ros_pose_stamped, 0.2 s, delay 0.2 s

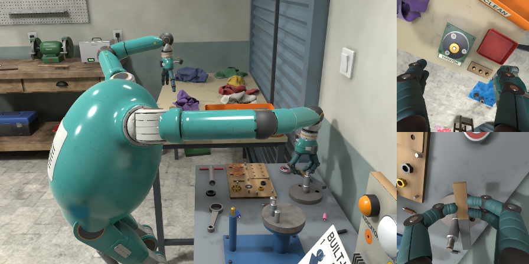R 631 -265 58, -11 -1 -99, 99 1 -11, 14, tips 0 -17 129, 12 14 131, -12 15 131. L 363 499 252, 1 0 -100, 0 -100 0, 126, tips 0 75 145, 12 -74 147, -12 -74 147. Base. Camera -155 -1208 726, 34 86 -38, 93 -38 -2
right_pose: {position: {x: 0.6306, y: -0.2648, z: 0.0585}, orientation: {x: -0.702, y: -0.710, z: 0.041, w: 0.037}}
right_gripper: {position: 0.0143}
right_thumb: {thumb_x: 0.0000, thumb_y: -0.0172, thumb_z: 0.1294}
right_index: {index_x: 0.0115, index_y: 0.0137, index_z: 0.1306}
right_middle: {middle_x: -0.0115, middle_y: 0.0148, middle_z: 0.1306}
left_pose: {position: {x: 0.3626, y: 0.4987, z: 0.2521}, orientation: {x: 1.000, y: 0.001, z: 0.004, w: 0.002}}
left_gripper: {position: 0.1261}
left_thumb: {thumb_x: 0.0000, thumb_y: 0.0751, thumb_z: 0.1454}
left_index: {index_x: 0.0115, index_y: -0.0741, index_z: 0.1465}
left_middle: {middle_x: -0.0115, middle_y: -0.0741, middle_z: 0.1465}
base: {forward: 0.0000, left: 0.0000, turn_left: 0.000}

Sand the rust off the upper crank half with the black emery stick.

right_pose: {position: {x: 0.6481, y: -0.2320, z: 0.0764}, orientation: {x: -0.779, y: -0.625, z: 0.041, w: 0.040}}
right_gripper: {position: 0.0001}
right_thumb: {thumb_x: 0.0000, thumb_y: -0.0004, thumb_z: 0.1195}
right_index: {index_x: 0.0115, index_y: -0.0010, index_z: 0.1218}
right_middle: {middle_x: -0.0115, middle_y: -0.0008, middle_z: 0.1228}
left_pose: {position: {x: 0.3621, y: 0.4989, z: 0.2522}, orientation: {x: 1.000, y: 0.001, z: 0.004, w: 0.002}}
base: {forward: -0.0002, left: 0.0000, turn_left: 0.000}
